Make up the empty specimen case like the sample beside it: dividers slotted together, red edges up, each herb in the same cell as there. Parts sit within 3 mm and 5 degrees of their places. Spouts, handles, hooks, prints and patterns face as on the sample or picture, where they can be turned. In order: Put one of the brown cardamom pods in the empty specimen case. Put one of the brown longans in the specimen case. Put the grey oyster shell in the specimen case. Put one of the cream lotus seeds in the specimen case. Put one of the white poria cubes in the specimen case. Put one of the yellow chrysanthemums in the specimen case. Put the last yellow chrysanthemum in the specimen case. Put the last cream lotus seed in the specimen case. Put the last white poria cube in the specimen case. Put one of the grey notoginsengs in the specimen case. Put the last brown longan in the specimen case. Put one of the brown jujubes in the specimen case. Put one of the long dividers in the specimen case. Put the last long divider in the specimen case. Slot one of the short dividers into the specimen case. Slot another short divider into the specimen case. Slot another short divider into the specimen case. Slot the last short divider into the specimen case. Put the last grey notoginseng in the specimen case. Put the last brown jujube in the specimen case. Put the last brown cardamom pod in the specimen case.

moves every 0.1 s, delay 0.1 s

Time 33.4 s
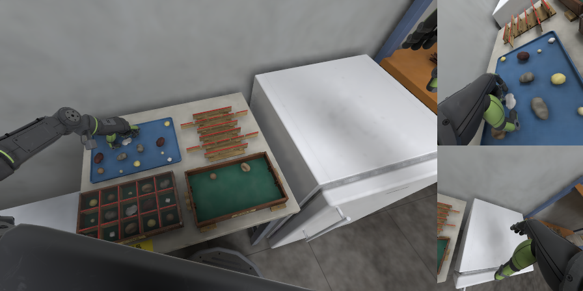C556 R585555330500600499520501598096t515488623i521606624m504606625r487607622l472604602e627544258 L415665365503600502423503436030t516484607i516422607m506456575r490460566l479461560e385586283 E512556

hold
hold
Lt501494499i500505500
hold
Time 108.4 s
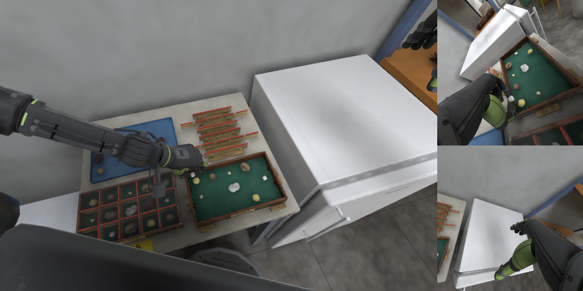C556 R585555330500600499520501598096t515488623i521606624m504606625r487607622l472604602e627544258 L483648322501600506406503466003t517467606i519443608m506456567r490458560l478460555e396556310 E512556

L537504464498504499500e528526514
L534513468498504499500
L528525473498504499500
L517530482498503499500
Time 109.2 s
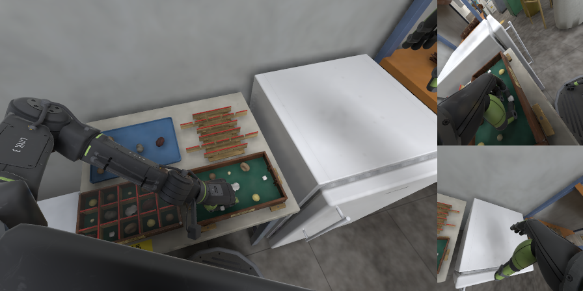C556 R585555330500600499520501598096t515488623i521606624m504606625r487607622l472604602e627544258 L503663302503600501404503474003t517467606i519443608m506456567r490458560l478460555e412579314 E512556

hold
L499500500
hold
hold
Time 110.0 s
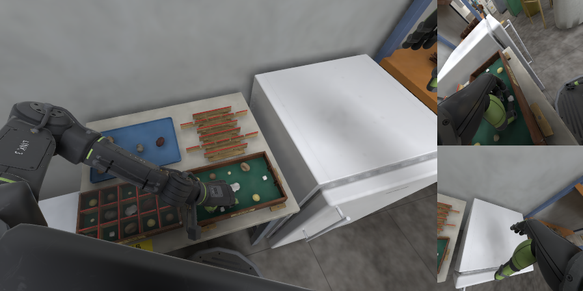C556 R585555330500600499520501598096t515488623i521606624m504606625r487607622l472604602e627544258 L503664302504600501404504474002t517467606i519443608m506456567r490458560l478460555e412580314 E512556

hold
Li500501499
L499499500t501500500i500501500
L499498500t500502500i500498500
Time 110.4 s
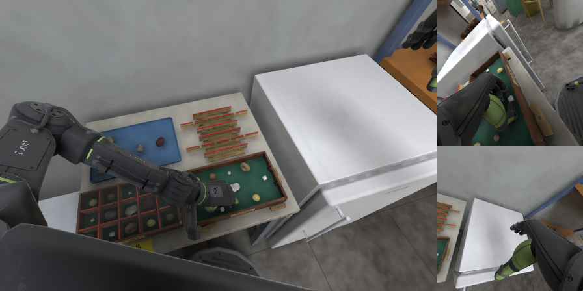C556 R585555330500600499520501598096t515488623i521606624m504606625r487607622l472604602e627544258 L503664302504600501404504474002t517467606i519443608m506456567r490458560l478460555e412580314 E512556

L499496499t500503501i500498500
L500491499
L500485499t500501500i500498500e500489505
L500480499t500499499m500501503r500500502l500500502e501486506
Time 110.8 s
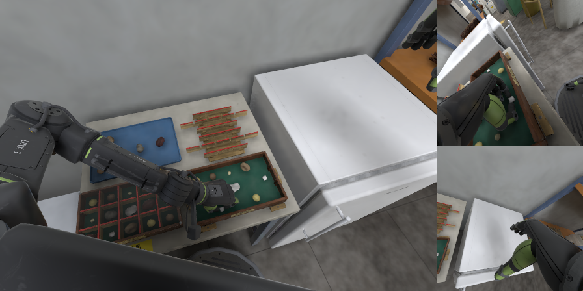C556 R585555330500600499520501598096t515488623i521606624m504606625r487607622l472604602e627544258 L503663302503600501404503473006t518469607i518440608m506456568r490458560l478460555e412579314 E512556

L500476499m500501505r500502503e498483506
L500467499t500499500m500500505r500502503e497478506
L500462499r500501503l500500502e497474507
L499475499m500500502e498481505
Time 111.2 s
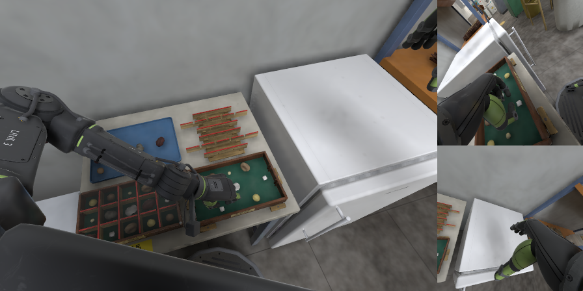C556 R585555330500600499520501598096t515488623i521606624m504606625r487607622l472604602e627544258 L503652302503600501404504474006t518468606i518439608m506457572r490460563l478460557e411572316 E512556

Lr500500502
Lm500500501r500500501l501500501
hold
Li499499500
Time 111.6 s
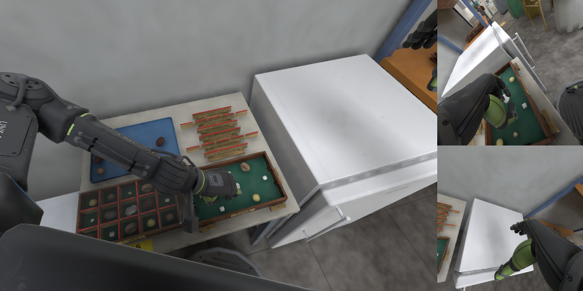C556 R585555330500600499520501598096t515488623i521606624m504606625r487607622l472604602e627544258 L503646302503600501404503474006t518468606i518439608m506457574r490460566l479460558e411567318 E512556

L500499499t500503504i498495506
Lt500514514i497482515
Lt499530518i496467516l500501501
Lt499537511i499467508
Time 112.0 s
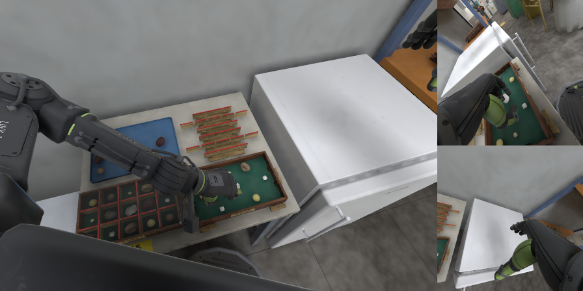C556 R585555330500600499520501598096t515488623i521606624m504606625r487607622l472604602e627544258 L503646302503600501404503474022t518477617i515425621m506456574r490460566l479460559e411567318 E512556

Lt499528503i501477500
Lt498514498
Lt498506499
Li500499500
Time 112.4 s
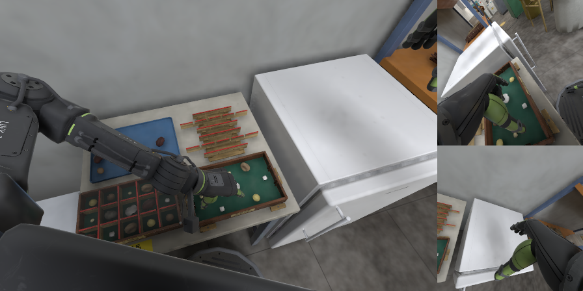C556 R585555330500600499520501598096t515488623i521606624m504606625r487607622l472604602e627544258 L503646302503600501404503474070t516511623i515395624m506456574r490460566l479461560e411567318 E512556

hold
L497499500500499500500t500494502i500505502
L488499505500493500500t500486501i500512501
L478499510500487500500t500486501i500512501
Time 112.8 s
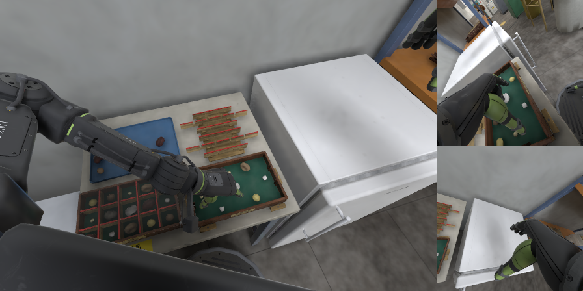C556 R585555330500600499520501598096t515488623i521606624m504606625r487607622l472604602e626544258 L502645302503600501404503472067t515509624i515398625m506456574r490460566l479461560e410567317 E512556

L472500512500483500500t500490500i499511500
L469500514500482500500t500490500i499511500
L469500514500481500500t500489500i500511500
L470500514500481500500t501492500i501506500m500500499l500500499e477498481
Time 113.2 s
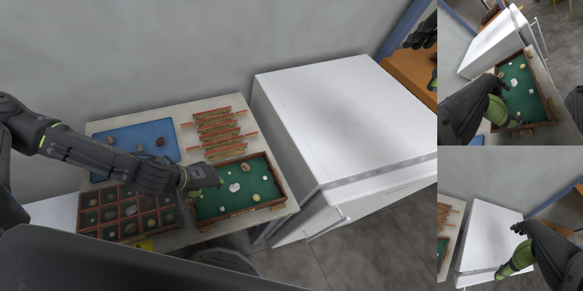C556 R585555330500600499520501598096t515488623i521606624m504606625r487607622l472604602e627544258 L491646308503600501414503449042t515493625i515415626m506456574r490460566l479461560e399569310 E512556

L470500515500481500500t500499500i500502500m499500500l501500500e480496482
L470500515500482500500t500500499i500502500m500500501l501500500
L470501514500482500500t500488499i501514498m500500498r500499498l500500499
L470501514500481500500t500497500i500501500m501500500r500499500l499500500
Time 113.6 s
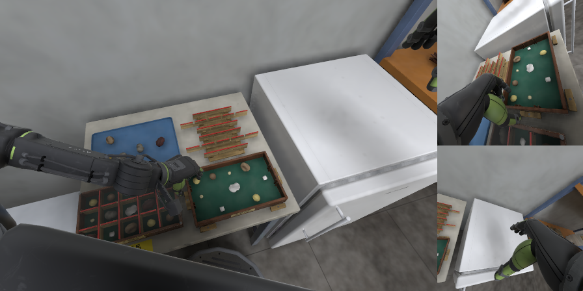C556 R585555330500600499520501598096t515488623i521606624m504606625r487607622l472604602e627544258 L478646315503600502432503427034t515488624i515421626m506457574r490460566l479461559e389568301 E512556

L470501514500481501500r500500501l500500501
L470501514500481501500m500500501
L470501514500482500500t500502500
L470501514500482500500
